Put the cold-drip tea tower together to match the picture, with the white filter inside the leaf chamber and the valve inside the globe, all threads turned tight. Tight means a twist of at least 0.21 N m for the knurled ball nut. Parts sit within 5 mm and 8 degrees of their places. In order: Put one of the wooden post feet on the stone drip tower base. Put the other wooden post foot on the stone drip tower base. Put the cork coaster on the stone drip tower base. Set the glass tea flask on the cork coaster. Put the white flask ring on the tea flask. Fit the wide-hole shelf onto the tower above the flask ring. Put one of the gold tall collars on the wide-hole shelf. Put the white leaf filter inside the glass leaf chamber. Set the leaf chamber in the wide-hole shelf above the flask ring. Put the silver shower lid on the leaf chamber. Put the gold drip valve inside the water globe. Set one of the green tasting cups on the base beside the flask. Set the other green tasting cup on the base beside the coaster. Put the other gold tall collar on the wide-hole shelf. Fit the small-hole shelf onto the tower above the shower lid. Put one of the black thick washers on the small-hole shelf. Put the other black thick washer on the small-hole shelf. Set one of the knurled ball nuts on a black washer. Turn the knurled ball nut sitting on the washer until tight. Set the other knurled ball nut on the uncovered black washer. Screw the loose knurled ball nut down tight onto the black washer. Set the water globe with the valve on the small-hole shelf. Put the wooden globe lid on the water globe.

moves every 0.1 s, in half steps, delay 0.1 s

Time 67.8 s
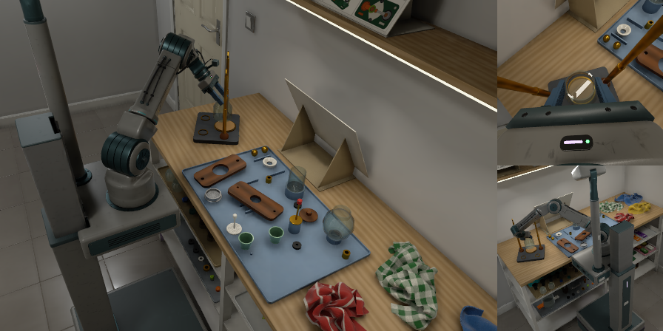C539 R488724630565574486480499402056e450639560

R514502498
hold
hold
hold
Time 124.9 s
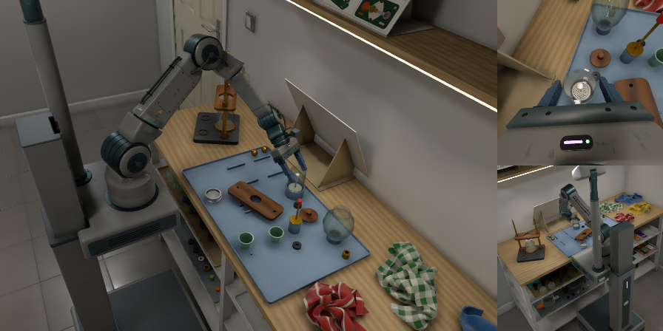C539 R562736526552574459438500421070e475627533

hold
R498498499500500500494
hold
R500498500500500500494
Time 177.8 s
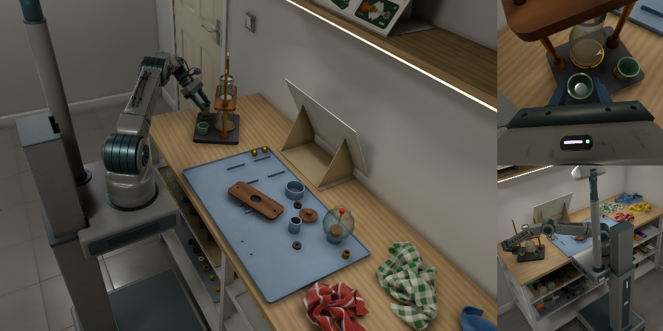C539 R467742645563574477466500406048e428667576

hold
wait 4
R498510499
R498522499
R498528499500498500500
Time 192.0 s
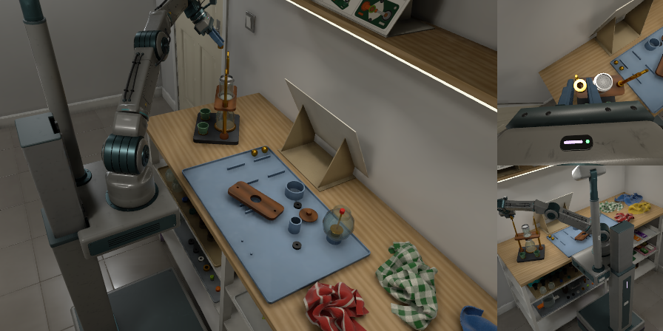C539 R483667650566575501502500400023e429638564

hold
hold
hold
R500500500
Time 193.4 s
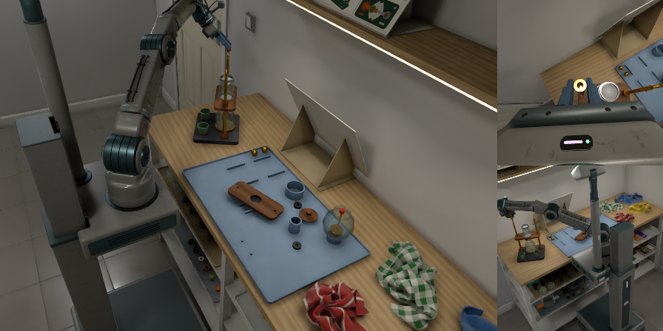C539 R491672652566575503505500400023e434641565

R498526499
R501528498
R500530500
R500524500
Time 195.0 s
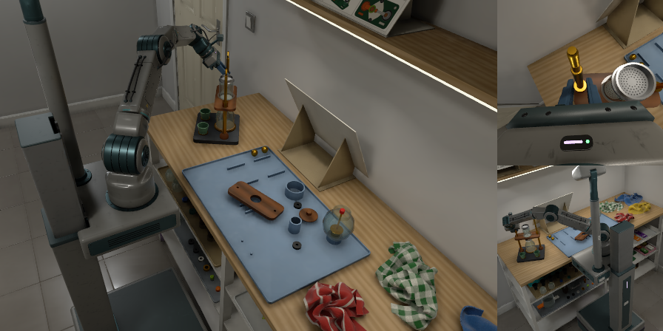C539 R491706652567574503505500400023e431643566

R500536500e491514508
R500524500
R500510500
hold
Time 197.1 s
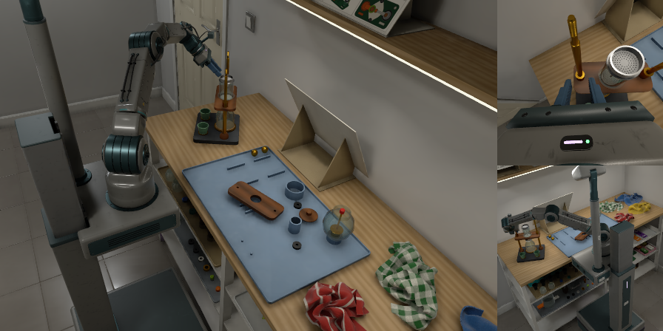C539 R481700651567575503505499400048e425639565

R476466429501530521525
R470492398504542528500
R464506379504552531500
R462512370506556528500
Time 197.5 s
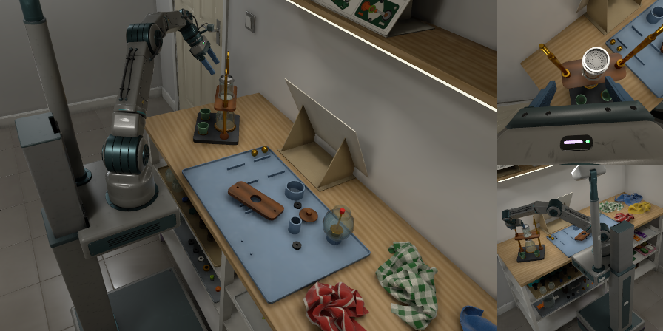C539 R476691639556582493487501401095e425629557

R461516367505558519500
R461516367501558508500
R461514367497558498500e473454446
R463516368487558487500
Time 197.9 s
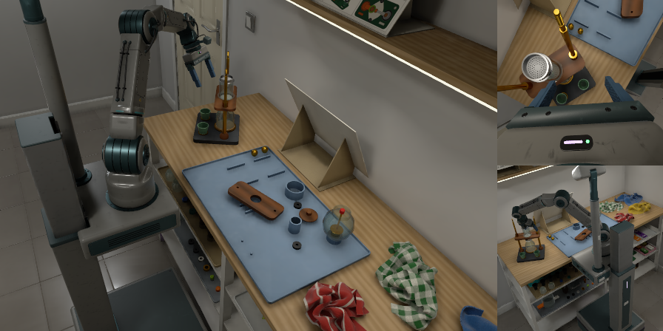C539 R469694612538590478449500414095e425615544

R467518366477558480500
R484524367471560478500
R503532368472560481500
R525544376474560488500
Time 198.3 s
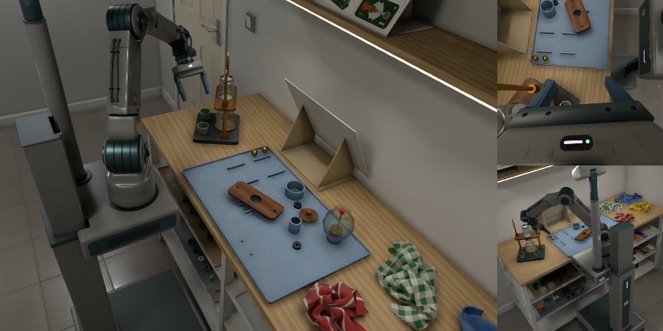C539 R463698584534581452419500441095e419610538

R542554383479560491500e526522528
R559560397485558496500e540528533
R570562405491554498500e554530534
R578562411496550499500e568534532
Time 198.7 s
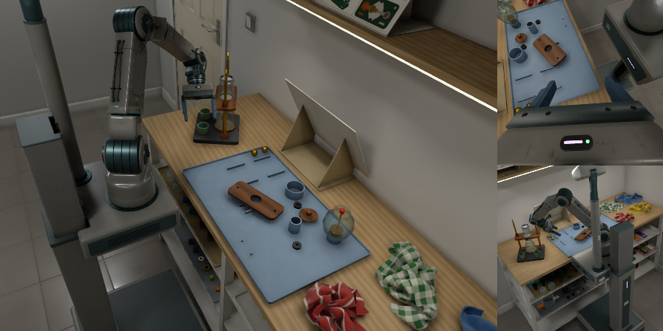C539 R470708560514570430402500480095e424614542

R579564414497550500500e578540530
R579564417497550500500e588546527
R581564418498548499500e596550523
R581566418498548499500e605556515
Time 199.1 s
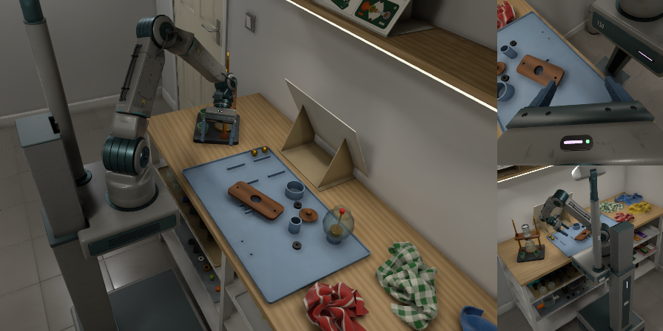C539 R487721543487568428401499517095e440622549

R579564420500548500500e609562506
R576560425499544502500
R567552433499540502500
R549540449500530500500
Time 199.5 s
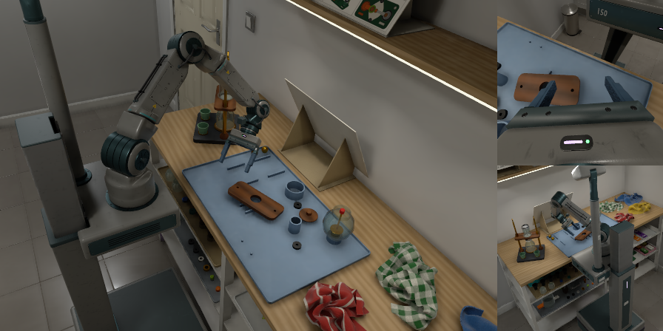C539 R503735526464567435413499549095e462635550

R530524468500518500500
R513510487500508500500
hold
R500500500
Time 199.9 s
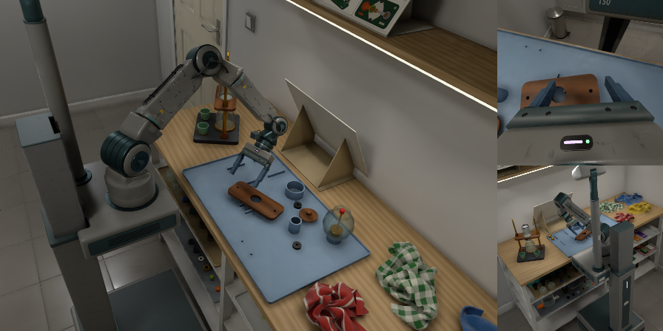C539 R511741519453567442421499562095e474642548

hold
hold
hold
R498516499502498501500
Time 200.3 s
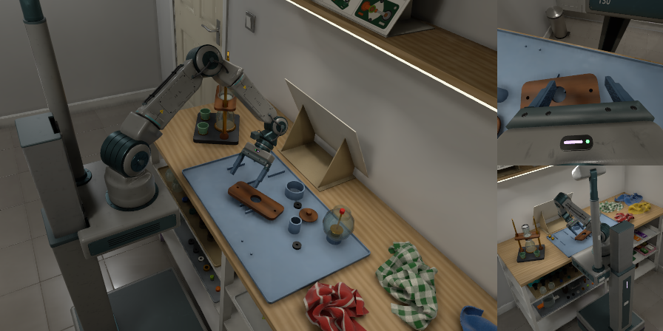C539 R511741519454567442421499562095e474642548

R497534498504496505500
R497550498505496506500
R498558499505496506500
R498550499504498505500
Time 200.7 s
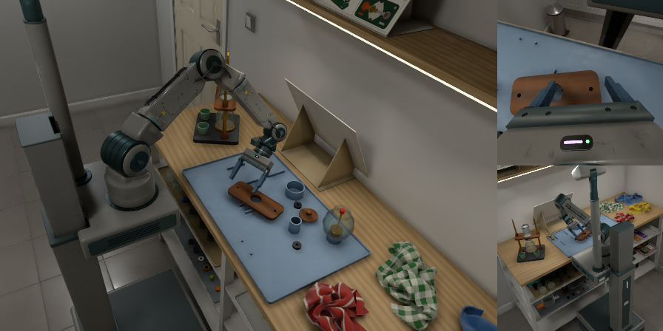C539 R510748519453567442420495560095e476645548

R498534499
R500516500
hold
hold
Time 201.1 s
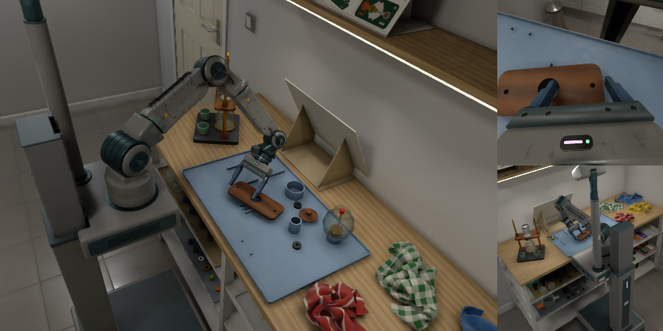C539 R510754518452566443420493559095e480650549

hold
R500500500500500500460
R500500500500500500460
R500500500500500500460
R500502500502500501490
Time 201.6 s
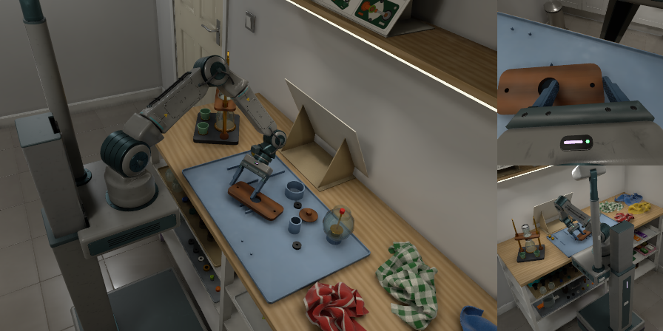C539 R510754518452566443420493560086e479650549

R501492498502500501490
R501476498502500501490e490486500
R500446500500498500500
R498416506500496500490
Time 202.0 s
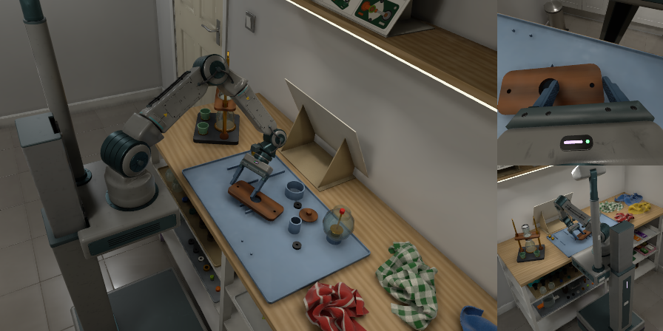C539 R510752518452566443420494560084e478649549

R496388512500492497490
R491374518498488496490
R489370524496482495500
R488368529496480495500e426428481
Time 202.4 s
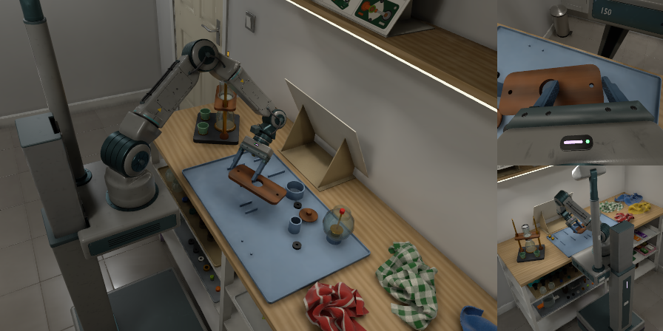C539 R509731521457567440417495555083e469634545

R488370536498476496500e426434478
R484374543498472496500e427438474
R477382556500462497500e426442471
R472392569501452498500e425450473
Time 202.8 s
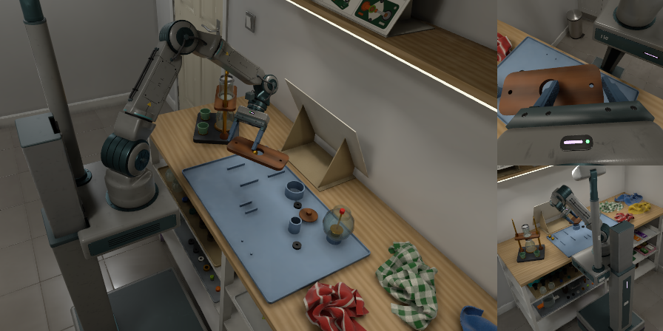C539 R507705528470568433408499540083e454619540

R467406586501442498500
R463424600501434498500
R459438609502428501500
R458446614503424502500
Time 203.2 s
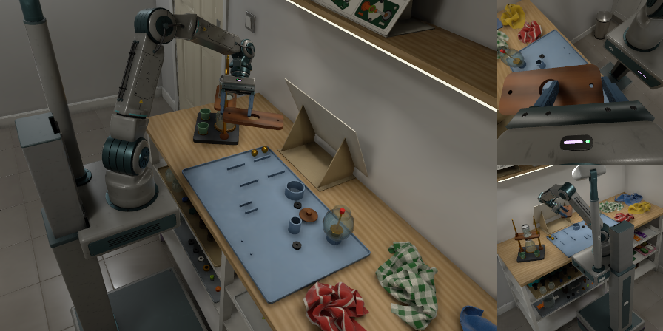C539 R500685545499569428400500501083e438610535

R457450615504424501500
R457450615504424501500
R457450618504424501500
R456452620503422502500
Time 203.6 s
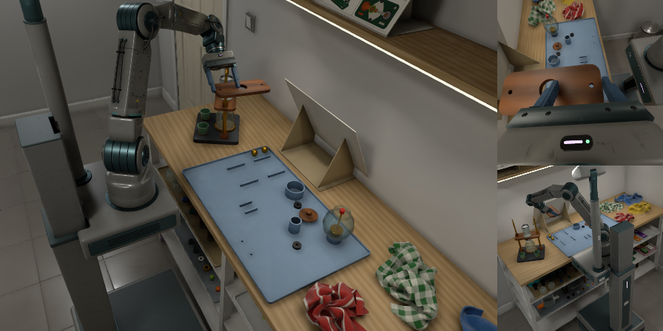C539 R490674569536571439414499449083e428606531

R454458621503422502500e466494492
R453466623503420502500
R455480617503424502500
R459498605503432502500
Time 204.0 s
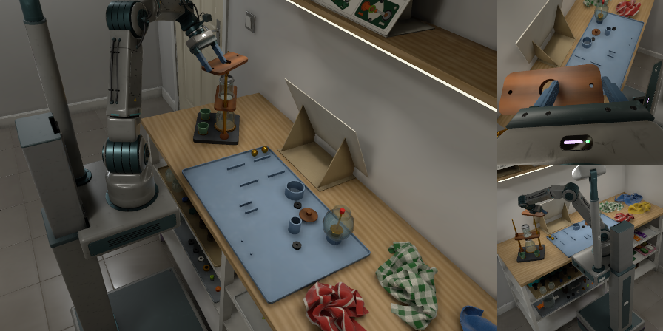C539 R481665594561573469455499411083e422605529

R469510582502446501500
R479516557502462501500
R489516534502478501500
R495512519502488501500
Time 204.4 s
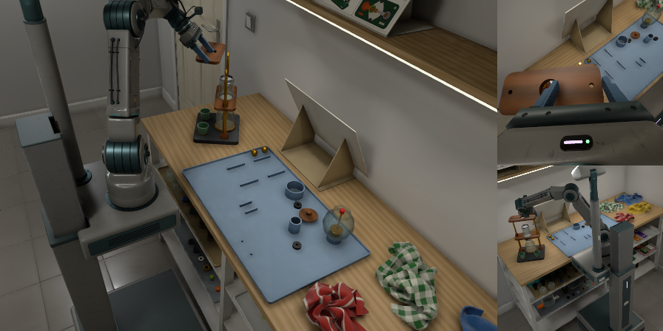C539 R473666612567574496494499400083e420605529

R497506510502492501500
hold
R500500500
hold
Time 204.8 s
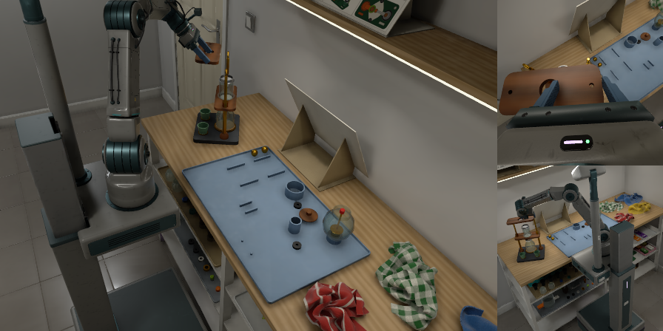C539 R472667615567574501501500400083e420605529

hold
hold
hold
hold
R501496498505500496500
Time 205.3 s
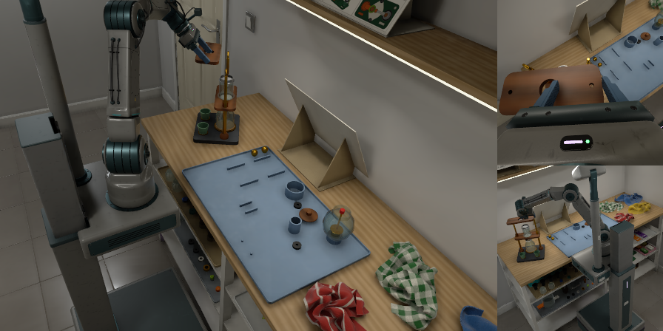C539 R472668615567574500501500400083e420605530

R500492500510500493500
R500492500509500495500
hold
R500500500501500498500
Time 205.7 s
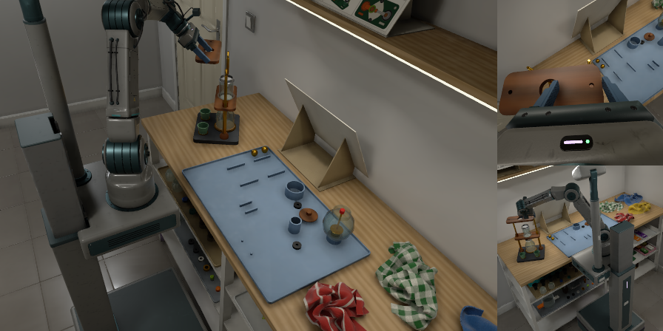C539 R472666615569572504501505400083e420604528

hold
hold
hold
hold
hold
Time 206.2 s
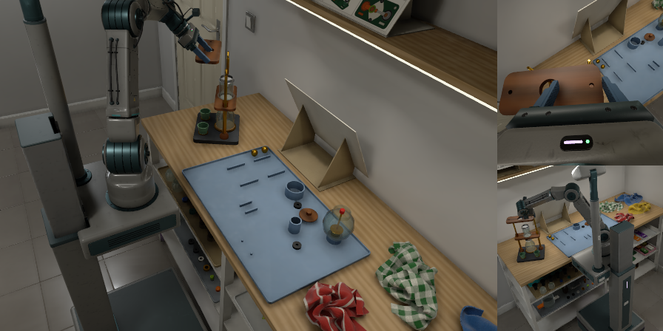C539 R472667615570572504501505400083e419604528

R517502498
R537504498
R560508498
R570508498
R571512496
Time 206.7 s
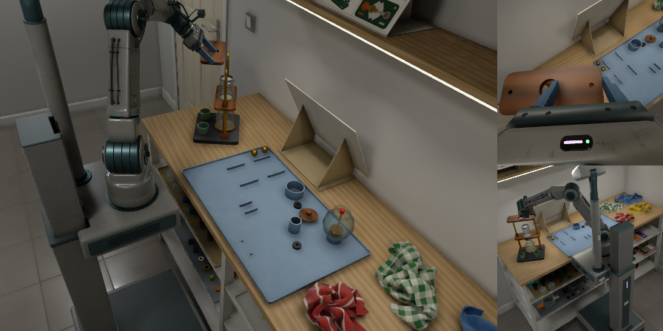C539 R479668615569572504501505400083e422605529

R561514496
R537518498
R513518500
R500518500
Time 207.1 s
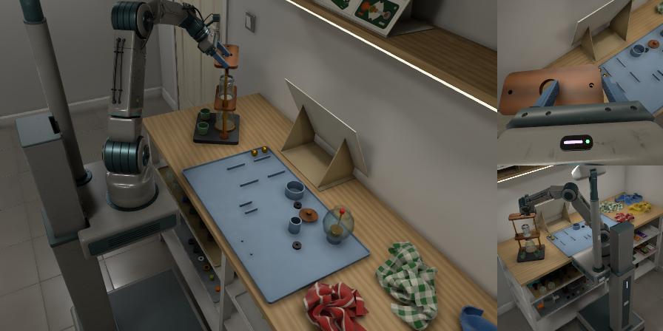C539 R491671615569572504501505400083e426606531

R500516500
R500510500
hold
hold
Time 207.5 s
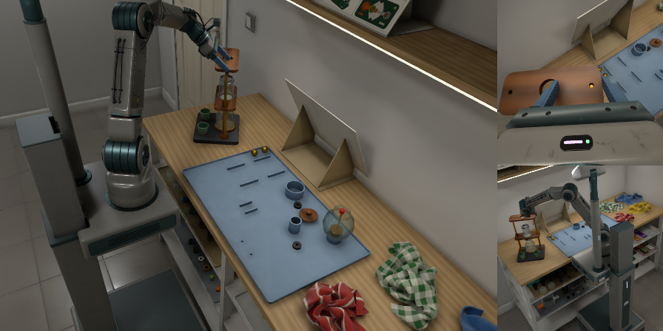C539 R491674615569572504501505400083e426607532

hold
R501508498
R501518498
R501522498
R500520500
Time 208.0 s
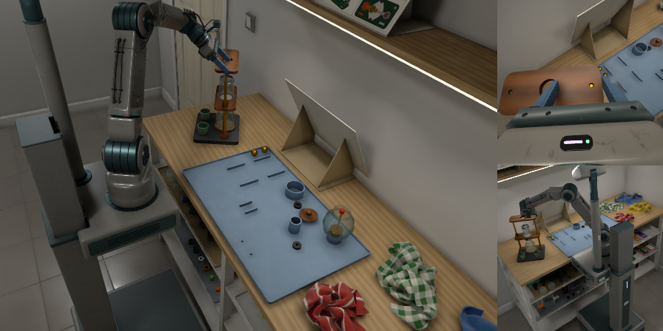C539 R491676614569572504501505400083e426607532

R500518500
R500522500
hold
hold
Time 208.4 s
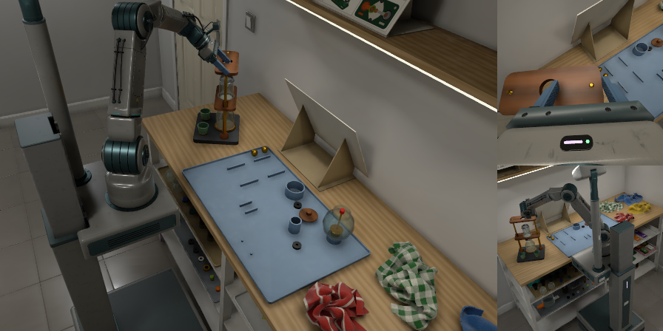C539 R491677615571571504501505400083e425607533

hold
R501508498
R501500498
R501498498
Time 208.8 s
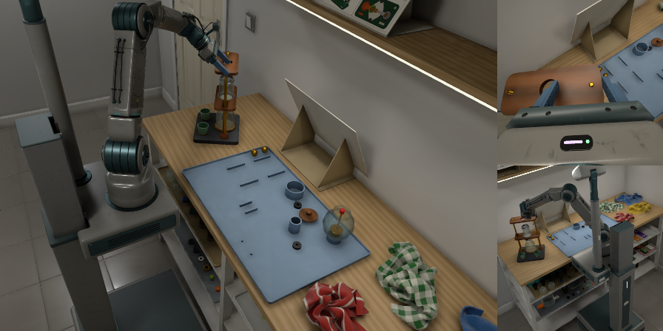C539 R491678615570571504501505400084e425607533

R501494498
hold
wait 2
R500500500
R498504499
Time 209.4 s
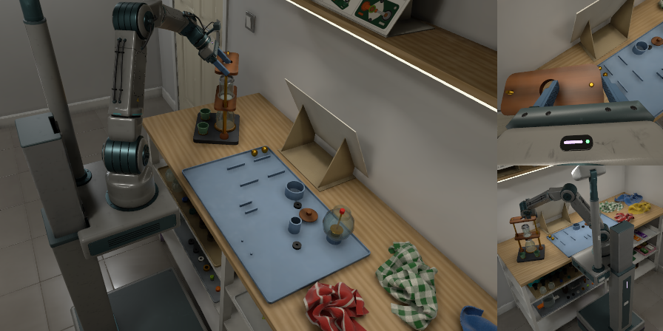C539 R491678615569572504501505400084e426607532

R498508499e490500503
R498512499503500500500
R498516499
R500518500503500502500
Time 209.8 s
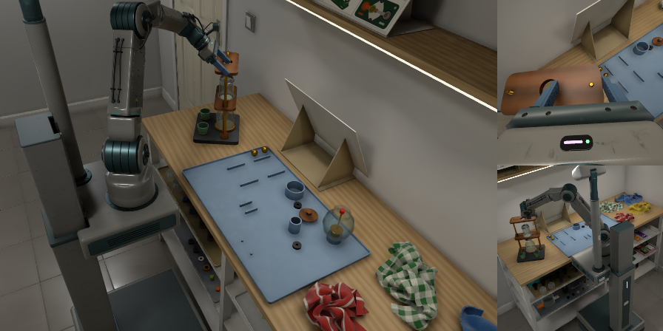C539 R491678615570571505501506400084e424607533

hold
hold
R500508500
R498498499
hold
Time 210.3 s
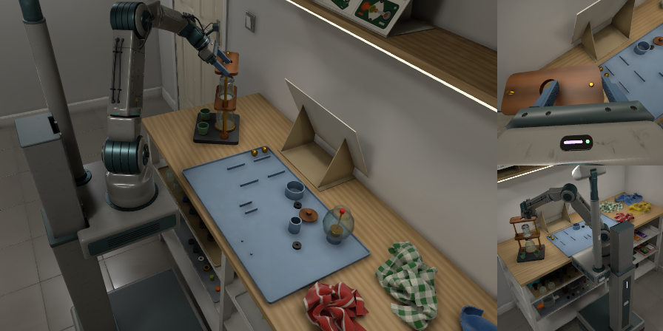C539 R491678615570571505501507400084e424607532

R498496499
hold
hold
hold
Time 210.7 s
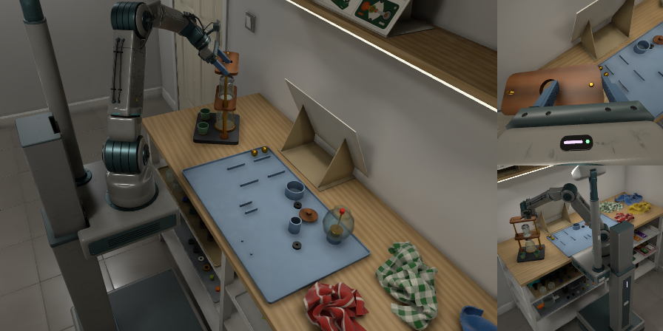C539 R491678615569572505501507400084e425607532

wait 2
R498502499
R498504499
R498508499
R498510499
R498510499
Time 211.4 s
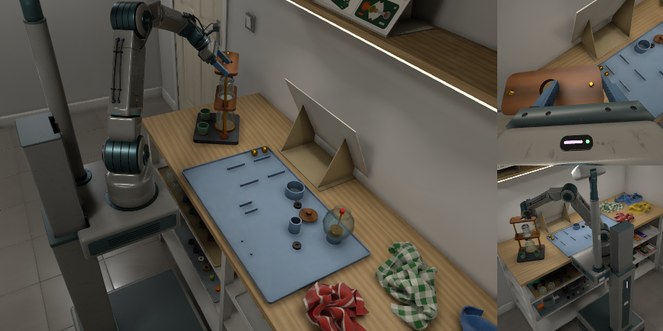C539 R491678614570572506500507400084e424607532

R498508499
hold
hold
hold
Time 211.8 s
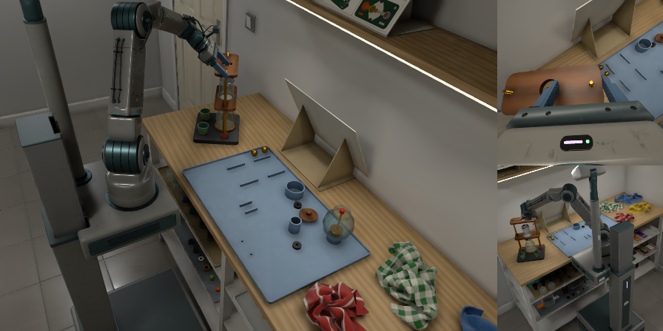C539 R491680615570572506501507400084e424607533

R500500500500500500512
hold
hold
R501500498
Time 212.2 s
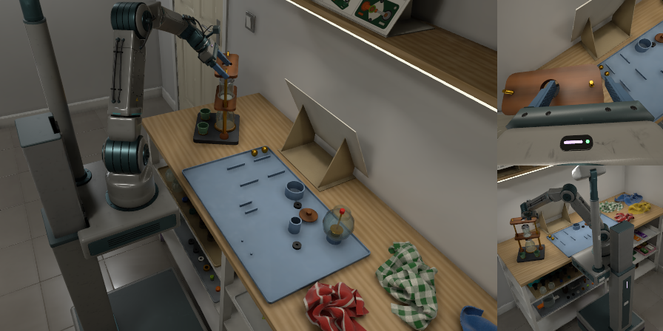C539 R491680615570572506500507400096e424607533

R501498498
R501484498
R496468499
R476454499496500499500
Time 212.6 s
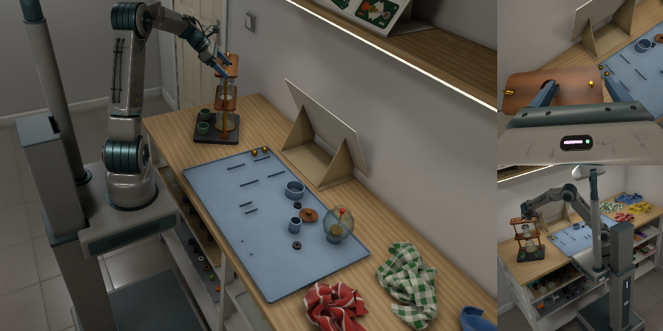C539 R491679614570572506501507400096e424607532

R454450497492500501500
R443454492489500501500
R449462484490500500500
R469478488494500501500
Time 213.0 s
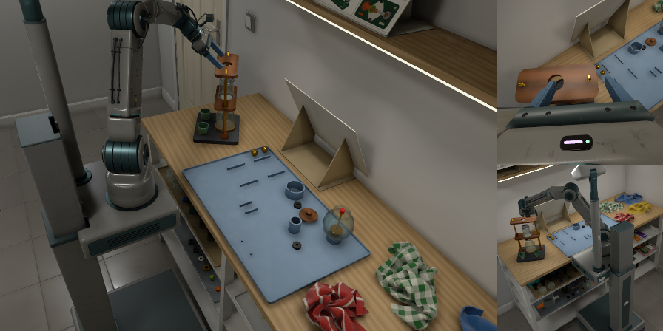C539 R483670614569572502501502400096e423605529

R489492494
R500500500
hold
R502502494500500500460
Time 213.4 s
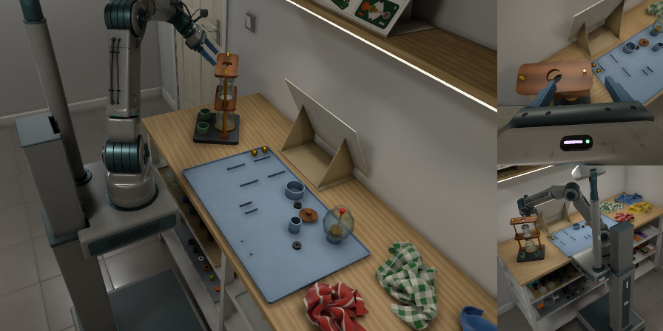C539 R479667612569572500501500400096e422604528

R513512467499502502460
R529524436499504504460
R544534407501504506485
R555542393501504506500
